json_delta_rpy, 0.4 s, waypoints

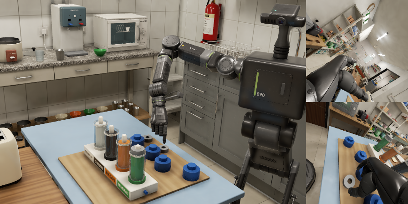R 320 -389 903, -6 9 -99, 86 51 0, 42, tips 15 8 125, 15 86 126, 6 44 74, -10 40 66, -22 39 59. L 516 218 1237, 31 -94 16, -94 -33 -5, 96, tips 15 12 123, 21 -106 124, 4 -106 125, -13 -107 122, -28 -104 102. Base. Camera 1593 293 1610, -81 -48 -35, -52 85 4

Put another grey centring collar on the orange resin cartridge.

{"right": {"position": {"x": -1.1, "y": 0.3, "z": -50.9}, "thumb": {"thumb_x": 0.0, "thumb_y": 0.1, "thumb_z": 0.0}, "index": {"index_x": -0.3, "index_y": -0.4, "index_z": 0.0}, "middle": {"middle_x": 0.0, "middle_y": -0.3, "middle_z": -0.4}, "ring": {"ring_x": -0.1, "ring_y": 0.0, "ring_z": -0.1}, "little": {"little_x": 0.4, "little_y": 0.5, "little_z": -0.3}}, "left": {"position": {"x": 0.2, "y": -0.2, "z": -0.1}}, "base": {"forward": -0.3, "left": 0.0, "turn_left": 0.0}}
